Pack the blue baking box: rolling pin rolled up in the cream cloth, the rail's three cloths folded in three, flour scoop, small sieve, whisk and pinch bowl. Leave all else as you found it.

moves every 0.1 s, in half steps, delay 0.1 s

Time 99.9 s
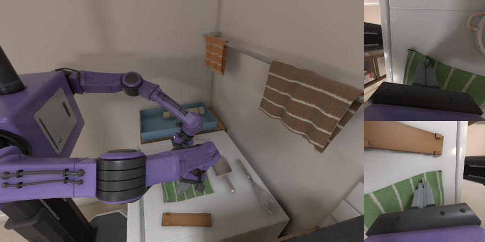C534 R492655350452587489415450480003e467566304 L482655398452587489585549519006e439572435

hold
hold
R502498499500500500510 L500498500500500500510
R502496499500500500519 L500496500500500500517
R503494500 L501494502
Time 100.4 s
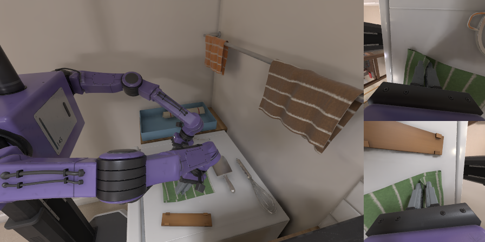C534 R492655350452587489415450480022e467566304 L482655398452587489585549519023e439572435

R503492500 L504492502
R510488503500500497500 L510488503500500497500
R517482503503500493503 L517482503503500493500
R526476506503500490500 L526476506503500490500
R535472507504500488500 L535474507504500488504
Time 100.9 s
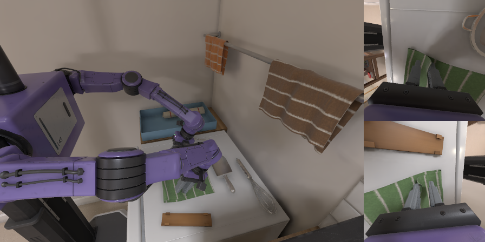C534 R494653351453588490414452480025e467565304 L484653399453588489586548520023e439571435

R541476510504500488500 L541476510504500488500
R544480510502500486500 L544480510502500486500
R547488511504500482500 L544488510504500482500e500498497
R544496510505500477504 L546496509505500477500
R544502510506500474500e499494488 L545502508506500474500
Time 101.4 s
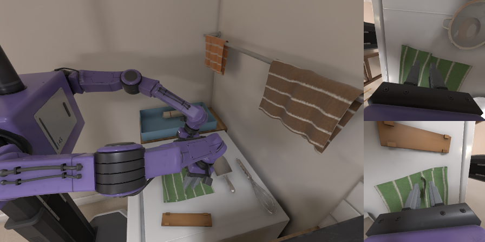C534 R502649353462592492410461479028e467563305 L492649401462592491590539521027e440569434

R544504510506500471500 L546504509506500471503
R547508511506500471500 L547506508505500469500
R547510511506500471500 L549510507505500469500
R548514513508500470500 L549514507506500471500
R548518513507500468503 L549518507508500470500
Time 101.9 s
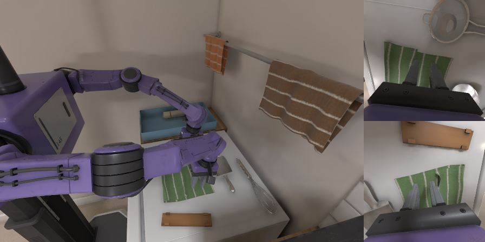C534 R511650355480598496405480478029e467562303 L502651402481598495596520522030e439567435

R548522513507500468500 L551522506508500470500
R548526513506500471500 L550526504506502471503
R536520509505500479500 L537520503504502478500
L521512502
L508504501501500494500
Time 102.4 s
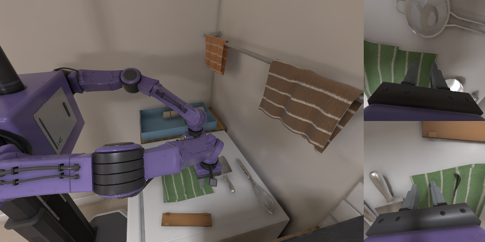C534 R520655357499600500403499477032e467562304 L511655403499600500598501522033e440568434

hold
hold
hold
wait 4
R497500500 L498500501
hold
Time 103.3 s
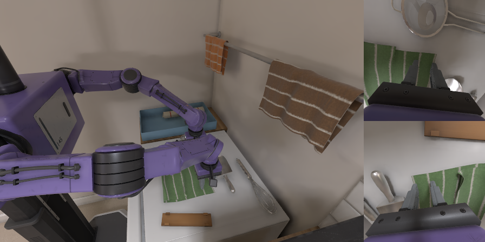C534 R520655357500600501403500478032e467562304 L511655403500600500598500522033e440568434

L498500501
hold
hold
R503504500 L500506500500500500497
R506510501500500500497 L503512500
R507516503 L506516501
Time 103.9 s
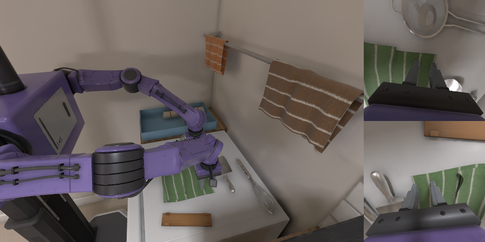C534 R520655357500600501403500478032e467562304 L511655404500600500598500522030e440567434

R507520503 L507518503
R508520501 L507518503
R507518503 L507518503
hold
R503506500 L502508499
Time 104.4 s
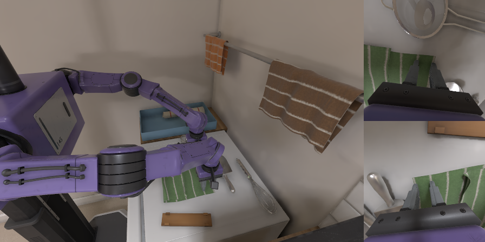C534 R522659357500600501403500478029e467565306 L512659404500600500598500522030e440571432

R502504499500500500497 L500504500500500500497
hold
hold
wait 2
R500504500500500500497 L500504500500500500497
R497504500500500500494 L499504498500500500494
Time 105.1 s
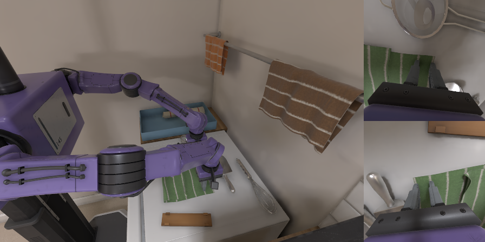C534 R522659358500600501403500478026e467566306 L512659404500600500598500522027e440572431

L496504498
R496504498500500500496 L494504499500500500495
R494504499 L494504499
R493504497500500500496 L494504499500500500496
L494504499
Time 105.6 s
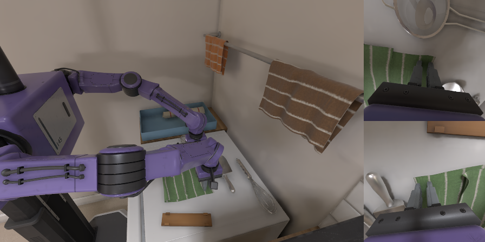C534 R521659357500600501403500478016e467565306 L512659404501600500598499522016e440571432

R493504497500500500496 L494504499500500500497
L494504499
R493504497500500500497 L494504499498500501497
L493504497
R493504497 L493504497498500501495
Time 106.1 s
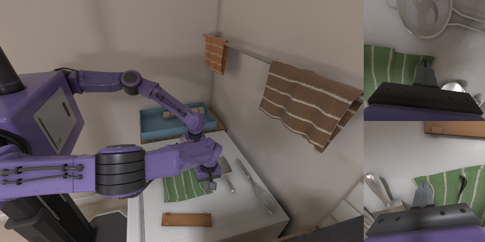C534 R520659357501600501403501478001e467564305 L511659404501600500598499522004e440570433

hold
R493504497 L494504499
hold
hold
hold
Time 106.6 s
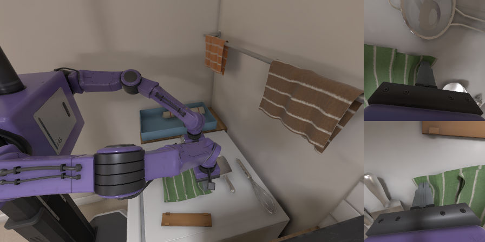C534 R519659357501600501403501478001e467563304 L510659403501600500598500522000e440569434

hold
R500492500 L498492501
R500482500500500503515 L497482500500500500515
R500478500 L500478500
R499480498500500500529 L499482498500500500531
R496488498e499494488 L497488500
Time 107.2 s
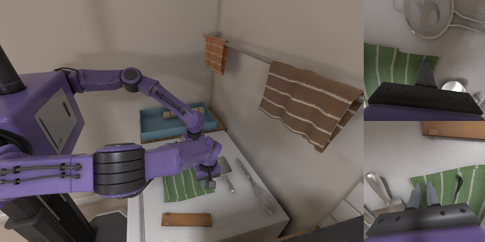C534 R519657357500600501403500478029e467562304 L510657403501600500598500522000e440567435

R496492498500500500515 L497492500500500500540
R497496500 L497496500500500500531
R497498500 L497498500
hold
hold
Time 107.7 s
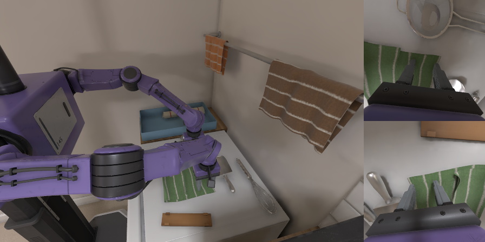C534 R518656357500600501403500478046e467561303 L509656403501600500598500522046e439566435

hold
hold
R500506500 L500506500
R500510500 L500510500
R501516502 L500516500
R501516502 L501516502500500500497
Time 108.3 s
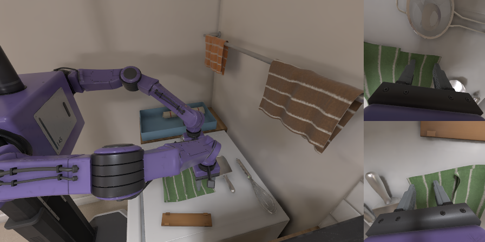C534 R518656357500600501403500478046e467562303 L509656403500600500598500522046e439566435

R503518500 L501518502500500500497
R502516499 L503516500
R500512500
R500506500
R500504500500500500497
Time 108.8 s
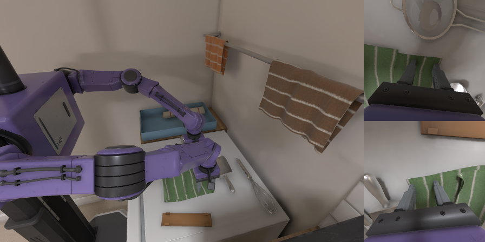C534 R519659357500600501403500477046e467564304 L509659403501600500598500522043e440568434

hold
hold
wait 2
R499504498500500500497 L497504500500500500497
R497504500500500500492 L496504498500500500492e499502506
R496504498 L494504499e500502507
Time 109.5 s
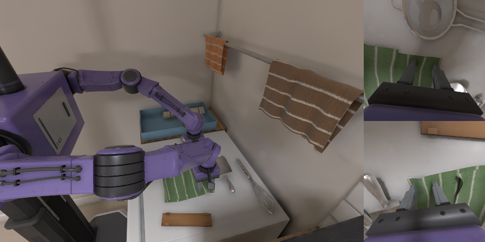C534 R519659357500600500403500477040e467564304 L509659403501600500598500522040e440569434

R494504499500500500496 L494506499500500500496e499504508
R493504497 L492504499
R493504497500500500496 L493504497500500500496
R493504497 L492504499
R493504497500500500495 L494504499500500500495
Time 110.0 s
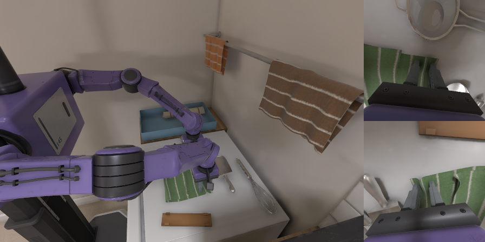C534 R518659357501600500403501477027e467563303 L508659403501600500598499522027e439568435

R492504499 L493504497
R492504499501500502496 L493504497498500501496
L493504497
R494504499501500502496 L494504499498498501495
R494504499 L494504499
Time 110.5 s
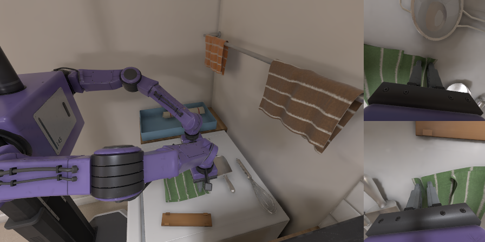C534 R516659356500600501403501477018e467562302 L507659403501600500598499522018e439567436

R493504497500500500496 L494504499500500500497
R492504499 L492504499
R492504499500500500497 L492504499500500500497
R493504497 L492504499
R493504497498500501495 L493504497501500502495
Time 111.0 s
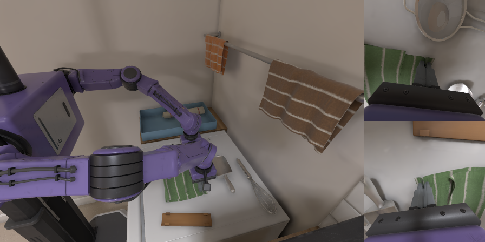C534 R515659356501600501403501477004e467561301 L506659402501600500598499522005e439566437

R493504497 L494504499
R493504497 L494504499
R494504499 L494504499
hold
hold
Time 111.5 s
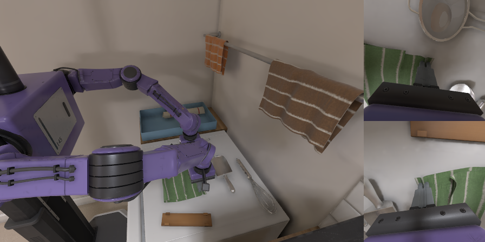C534 R514659356501600500403501477002e467561301 L505659402501600500598499522003e439566437

hold
R496492498503500490500 L497492500501500492500
R493480497504500482500 L494480499503500480500
R490470497506500474500e492450461 L489470498506500474500
R483462497508500470500e490442465 L485464496505500469500
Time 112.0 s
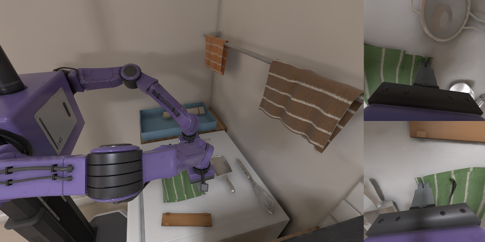C534 R514659356504600501403504477002e467558300 L505658402504600501597496522003e439563439

R477464495509500464500e485432469 L479464495507500465500
R472466495510500459500e482424481 L477466495508500460500
R467472494509500457500e479424491 L472470495510500456500e484412487
R459476494510500456500 L465474495510500456500
R455482492510500456500 L459482494510500456500
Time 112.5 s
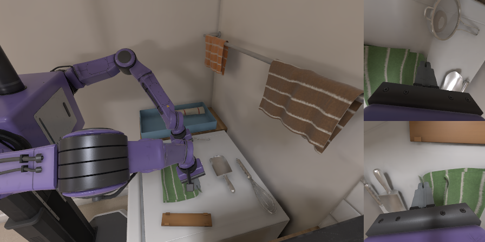C534 R510652355529595506407530478002e464545294 L501652401529595507593470521003e436547441

R454486494510500456500 L457486494510500456500
R457490494512500455500 L457492494510500456500
R459492494512500455500 L458494493509500454500
R460496496512498458500 L461498491509500457500
R462502495512500462500 L463504489507500461500
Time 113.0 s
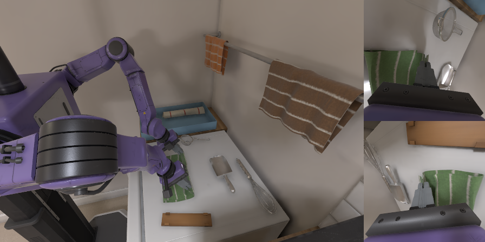C534 R501649353556582512420557481002e463540292 L493649400556582514580442517003e434536434

R463510497510500466500 L466510490506500467500e516534484
R467516494510500469500 L466516490505500469500
R469518495507500475500 L470518492504500475500
R472520495504500482500 L473520492503502483500
R475520496502500489500 L475520493502502489500
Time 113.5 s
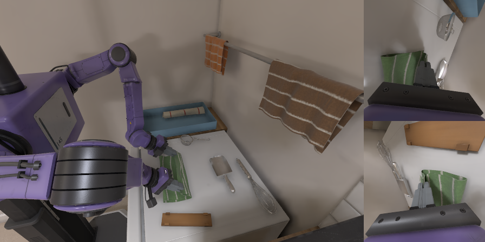C534 R494651352573566517436575485002e465550290 L486651399573566517564425514003e437542430

R479518498501500492500 L479518495501500492500
R486512498 L485514496
L493508497
hold
hold
